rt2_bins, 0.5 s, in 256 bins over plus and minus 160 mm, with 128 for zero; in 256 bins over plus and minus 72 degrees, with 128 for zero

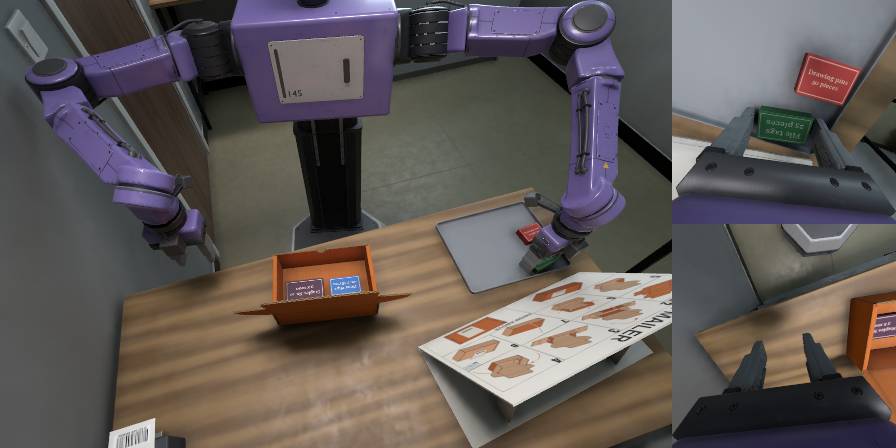R 477 -273 976, 0 0 -100, -9 100 0, 50. L 463 488 859, 0 0 -100, -40 92 0, 77. Base. Camera 839 37 1579, -57 -2 -82, 3 100 -5

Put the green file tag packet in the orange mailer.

0 128 128 128 128 128 128 119 128 128 128 128 128 128 65 128 128 128
